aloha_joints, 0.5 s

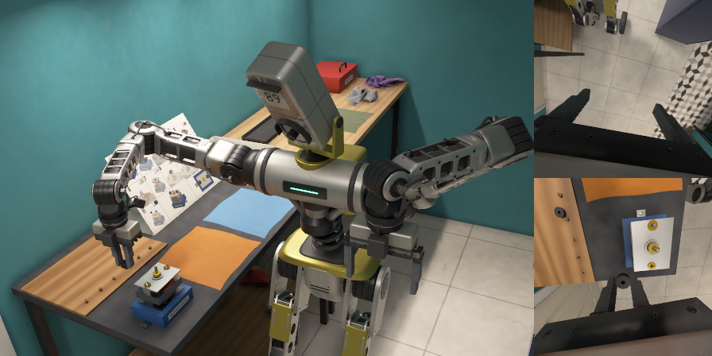R joints -19 101 20 112 -80 87 -161, 356 -406 166, 0 0 -100, -12 99 0, 23. L joints -16 134 36 107 134 -89 37, 364 270 335, 0 0 -100, 0 100 0, 110. Torso joints 429. Base. Camera 1119 472 970, -76 -44 -47, -46 88 -7
[-0.275, 2.333, 0.625, 1.863, 2.332, -1.558, 0.638, 1.00, -0.326, 1.769, 0.346, 1.961, -1.393, 1.516, -2.810, 0.21, 0.429, 0.000, 0.000, 0.000]

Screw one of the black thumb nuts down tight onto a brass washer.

[-0.275, 2.332, 0.624, 1.864, 2.332, -1.557, 0.638, 1.00, -0.424, 1.903, 0.401, 2.060, -1.323, 1.392, -2.789, 0.14, 0.429, 0.000, 0.000, 0.000]
